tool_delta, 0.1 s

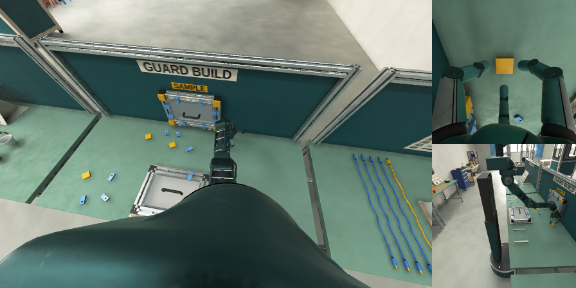R 75 797 516, 0 100 0, -58 0 -81, 58, tips 0 -38 152, 33 19 152, -32 19 152. Base. Camera 842, 0 85 53, 100 0 0

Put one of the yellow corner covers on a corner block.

R500501520500500500501t500500500i500500500m499501500 B500500500
